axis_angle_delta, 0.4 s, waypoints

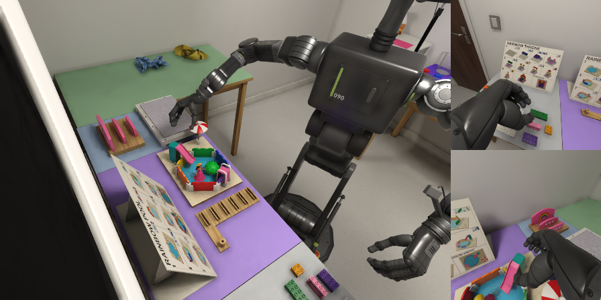R 361 -517 199, 55 27 -79, 42 -91 -2, 62, tips 15 8 124, 21 85 125, 4 85 126, -13 86 121, -27 89 109. L 487 241 264, 17 -62 -76, -97 -26 0, 18, tips 15 -30 125, 21 -63 125, 4 -63 126, -12 -63 122, -27 -65 109. Base. Camera 965 69 884, -61 -38 -70, -58 81 8

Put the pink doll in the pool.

done
